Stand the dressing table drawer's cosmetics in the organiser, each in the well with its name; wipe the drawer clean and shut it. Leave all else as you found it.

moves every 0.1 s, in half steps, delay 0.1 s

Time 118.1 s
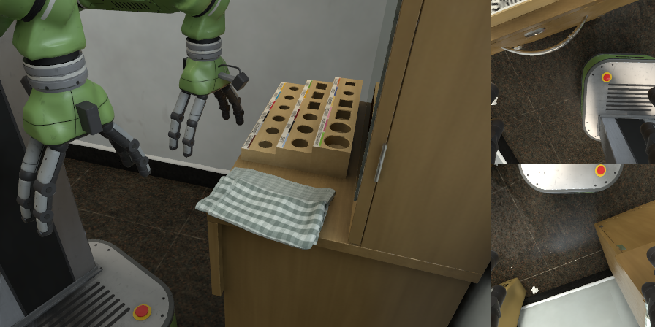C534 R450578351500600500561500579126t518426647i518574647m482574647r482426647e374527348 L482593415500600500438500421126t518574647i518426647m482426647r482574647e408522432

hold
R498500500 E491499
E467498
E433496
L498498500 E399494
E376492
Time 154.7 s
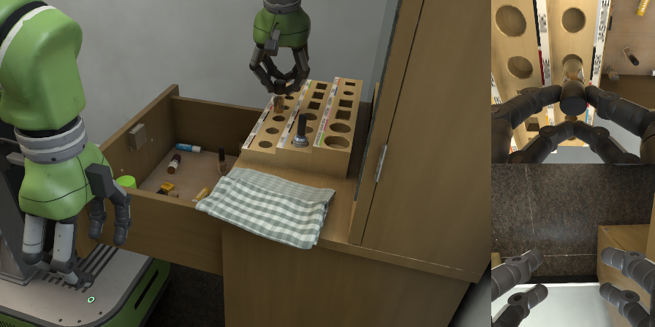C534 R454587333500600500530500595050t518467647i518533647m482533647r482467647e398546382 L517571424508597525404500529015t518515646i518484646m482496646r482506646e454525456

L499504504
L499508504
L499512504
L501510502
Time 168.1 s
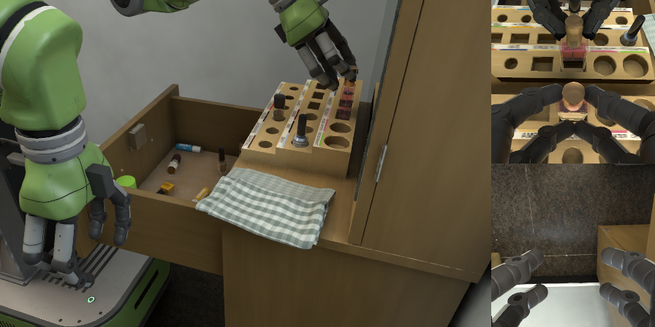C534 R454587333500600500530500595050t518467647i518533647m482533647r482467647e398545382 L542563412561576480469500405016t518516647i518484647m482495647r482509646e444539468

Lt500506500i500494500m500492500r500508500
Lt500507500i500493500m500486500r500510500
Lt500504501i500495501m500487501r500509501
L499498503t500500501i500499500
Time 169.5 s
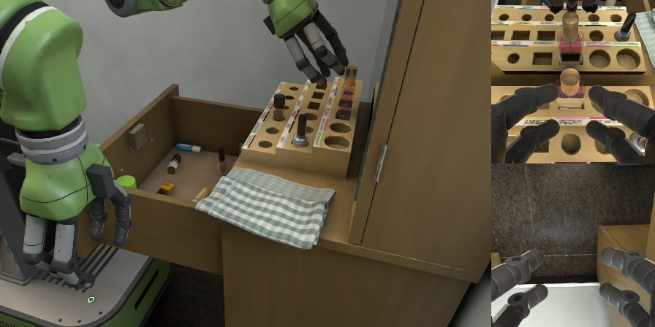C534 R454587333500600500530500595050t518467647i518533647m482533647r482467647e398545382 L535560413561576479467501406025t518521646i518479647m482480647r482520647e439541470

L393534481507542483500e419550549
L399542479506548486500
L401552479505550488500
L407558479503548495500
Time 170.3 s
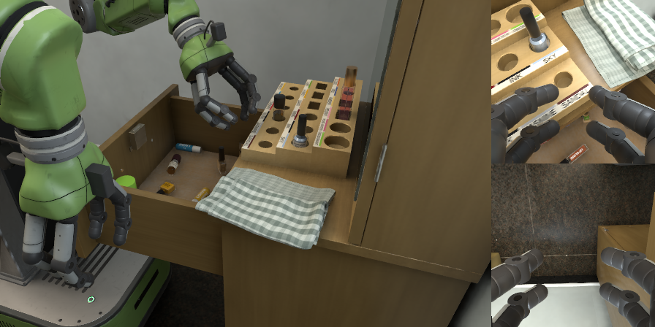C534 R454587333500600500530500595050t518467647i518533647m482533647r482467647e398546382 L495581403548571448420511441025t518521646i518479647m482480647r482521647e412555489

L449594472502540512500
L459598471502536512500
L465600469501532510500
L471596467500526508500
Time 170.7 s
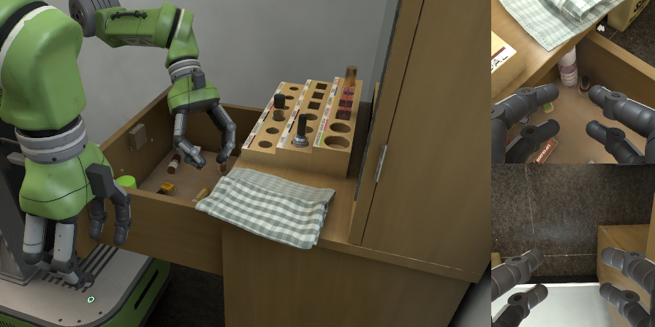C534 R454587333500600500530500595050t518467647i518533647m482533647r482467647e398546382 L484600397527575440407505464025t518521646i518479647m482480647r482521647e412558489

L477586467500518506500
L484564476499510504500
L489542485
L494520494500502500500
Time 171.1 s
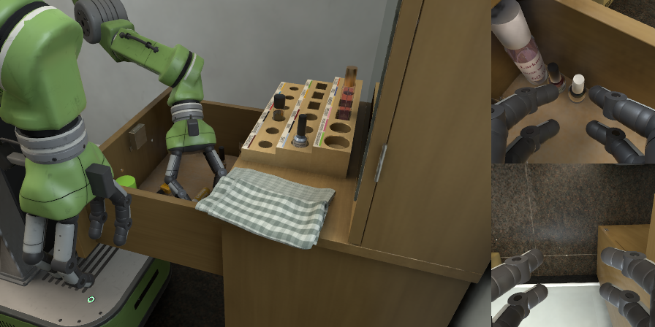C534 R454587333500600500530500595050t518467647i518533647m482533647r482467647e398546382 L479617391515576437403501477025t518521646i518479647m482480647r482521647e416560485

hold
hold
L501506496
L503514489
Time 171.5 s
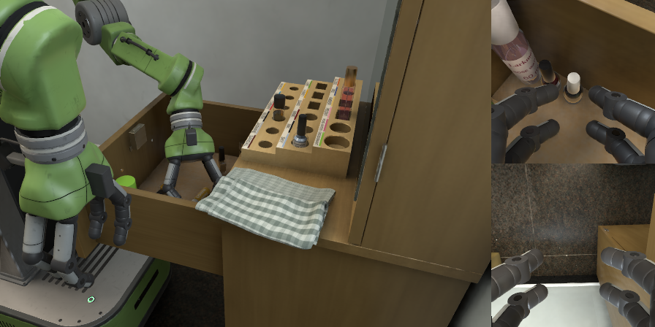C534 R454587333500600500530500595050t518467647i518533647m482533647r482467647e398546382 L478620390514576437402501478025t518521646i518479647m482480647r482521647e416560485

L503518484
L503518484
L502518485
L502514487
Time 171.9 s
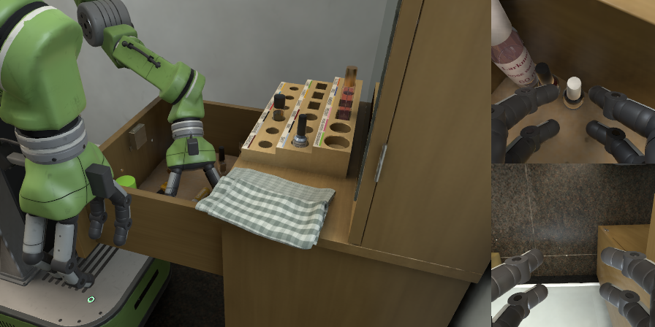C534 R454587333500600500530500595050t518467647i518533647m482533647r482467647e398546382 L479624387514576437402500478025t518521646i518479647m482480647r482521647e419560482

L500508494
hold
hold
hold
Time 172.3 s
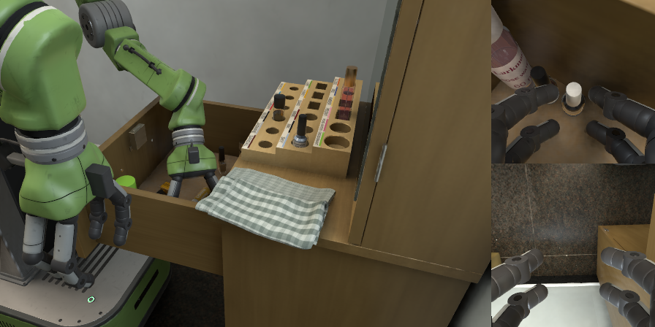C534 R454587333500600500530500595050t518467647i518533647m482533647r482467647e398546382 L479626385514576437402501478025t518521646i518479647m482480647r482521647e420560480

Lt500498500i500503500m500503500r500497500
Lt500496500i500505500m500505500r500495500
Li500505500m500505500
Lt500496500i500505500m500506500r500495500
Lt500496500i500505500m500506500r500495500
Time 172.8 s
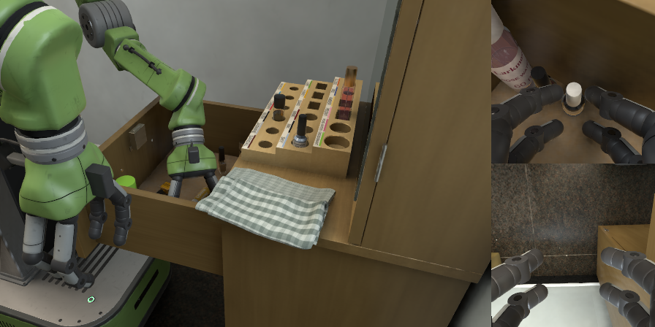C534 R454587333500600500530500595050t518467647i518533647m482533647r482467647e398546382 L479626385514576437402501478017t518517646i518484647m482484647r482516647e420560480

Lt500496500i500505500m500506500r500495500
Lt500496501i500505500m500506500r500495500
Lt500501500i500501500m500506500r500495500
Li500500499m500506500r500495500
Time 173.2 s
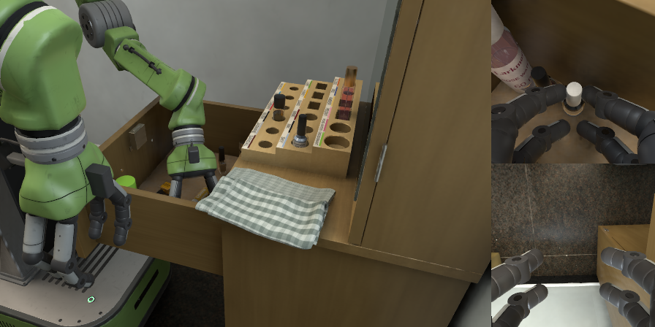C534 R454587333500600500530500595050t518467647i518533647m482533647r482467647e398546382 L479626385515576437402501478011t518514647i518487647m482491647r482511647e420560480

Lr500495500
Lt500495499i500507498m500505498r500495498
Lt500488495i500517493m500515491r500486492
Lt500481492i500526487m500524485r500477486
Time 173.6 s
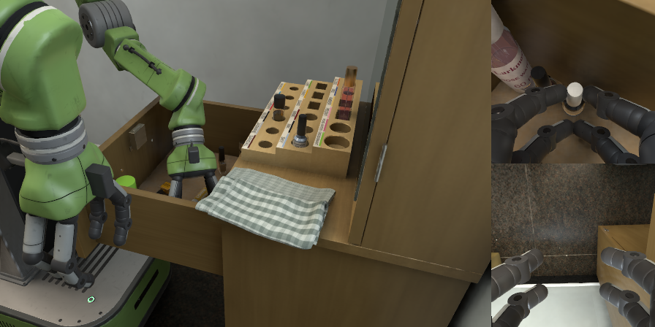C534 R454587333500600500530500595050t518467647i518533647m482533647r482467647e398546382 L479626385514576437402501478010t518514647i518488647m482495647r482507647e420560480

Lt500480491i500528485m500526484r500475485
Lt500481491
Li500528485
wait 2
L500480506
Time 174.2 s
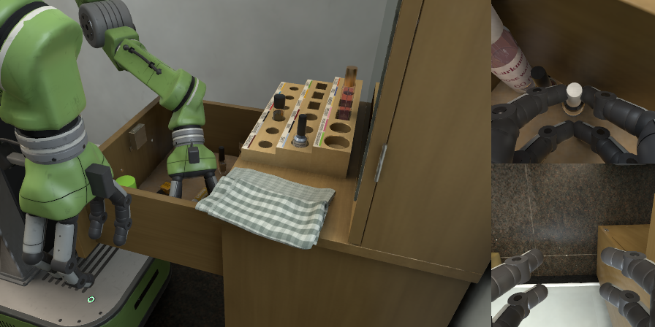C534 R454587333500600500530500595050t518467647i518533647m482533647r482467647e398546382 L479626385514576437402501478007t518512646i518489646m482496646r482506646e420560480

L502460514
L507434529498500501500
L511420541495500504500
L515410548493500504500
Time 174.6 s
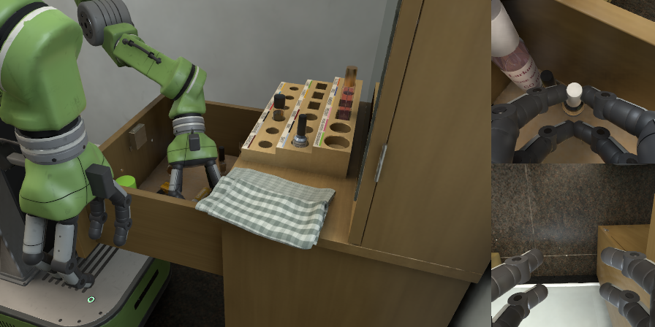C534 R454587332500600500530500595050t518467647i518533647m482533647r482467647e398546382 L480619388514576437402500478007t518512646i518489646m482496646r482506646e418560483

L517408547493500504500
L523406545493500504500
L526406544492500507500
L530408541492500507500
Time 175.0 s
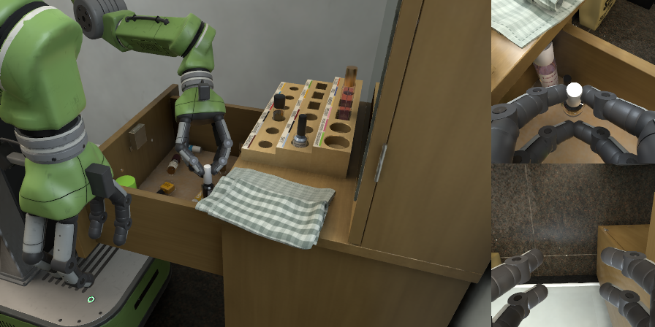C534 R454587333500600500530500595050t518467647i518533647m482533647r482467647e398546382 L483600397513573433403496478007t518512646i518489646m482496646r482506646e416557487

L535408537492500507500
L543410530494502506500
L553414523495502504500
L569426512500500500500
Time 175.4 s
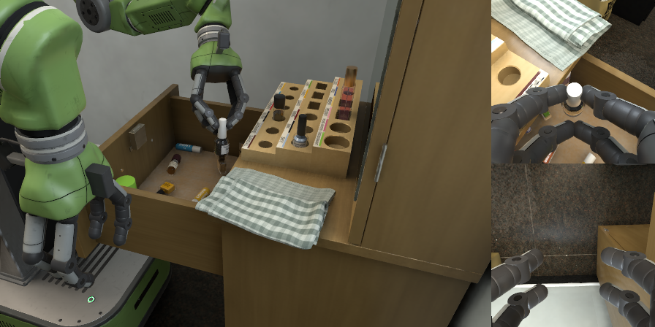C534 R454587333500600500530500595050t518467647i518533647m482533647r482467647e398546382 L491581404509570429403491478007t518512646i518489646m482496646r482506646e420553487

L582440506507500496500
L593460502513500494500
L595478503516500491500
L590492505514498491500
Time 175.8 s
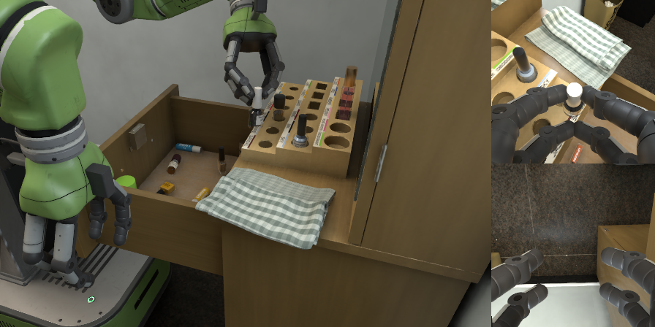C534 R454587333500600500530500595050t518467647i518533647m482533647r482467647e398546382 L507569406510572431403493479007t518512646i518489646m482496646r482506646e434546481

L581502510510498493500
L559506513506498494500
L537506511
L517504507
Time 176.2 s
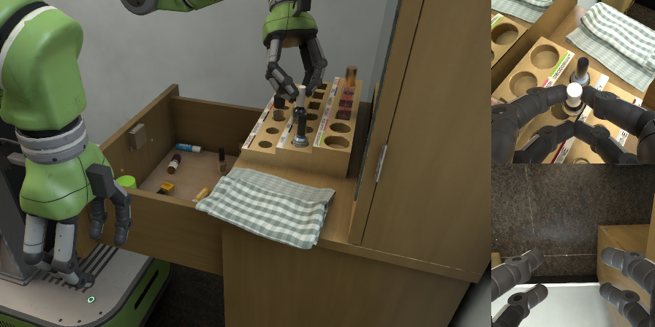C534 R454587333500600500530500595050t518467647i518533647m482533647r482467647e398546382 L524569407513577437402499478007t518512646i518489646m482496646r482506646e447540477

hold
hold
hold
L498500501
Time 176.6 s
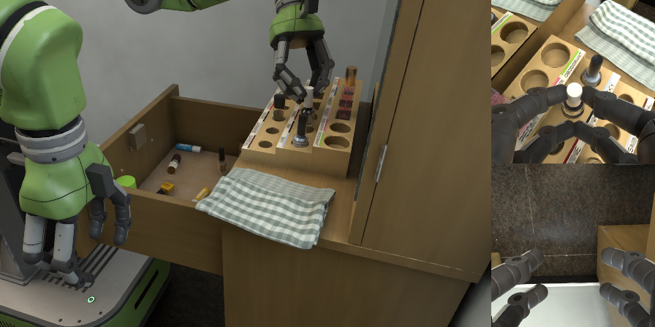C534 R454587333500600500530500595050t518467647i518533647m482533647r482467647e398546382 L526570408514577437403500478007t518512646i518489646m482496646r482506646e448540477

L498504501
L498510501
L498510501
L498510501
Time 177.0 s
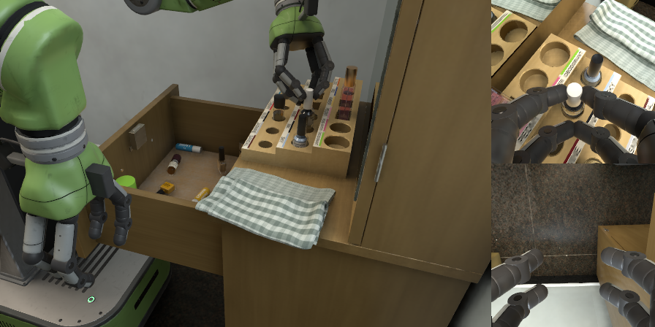C534 R454587333500600500530500595050t518467647i518533647m482533647r482467647e398546382 L526571408514577437403500478007t518512646i518489646m482496646r482506646e448541477

L498510501
L498512501
L499510503
L499510503
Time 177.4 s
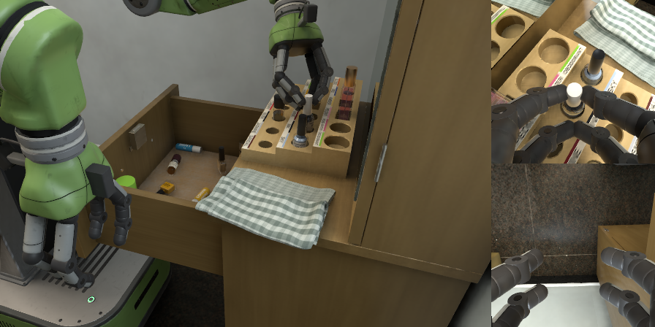C534 R454587333500600500530500595050t518467647i518533647m482533647r482467647e398546382 L526574408514577437403500478007t518512646i518489646m482496646r482506646e448542477

L499510503
L498510501
L498508501
hold
